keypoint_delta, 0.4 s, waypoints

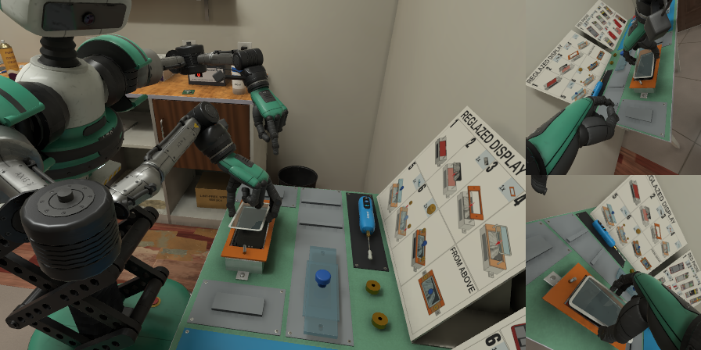R -21 443 595, -1 98 -22, 99 -2 -15, 65, tips 15 6 125, 24 86 126, 6 86 125, -10 41 61, -22 40 55. L 11 393 849, 0 100 1, -58 0 81, 0, tips 33 -78 95, 29 -110 121, 5 -40 64, -10 -38 59, -22 -38 54. Base. Camera 513, 0 51 86, 100 -1 0

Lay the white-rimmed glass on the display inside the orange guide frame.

R504505499511500497483502502t500504500i500499500m500498500r500500500l500500500 L500500500t500499499m500500500r500500500l500500500 B500500500
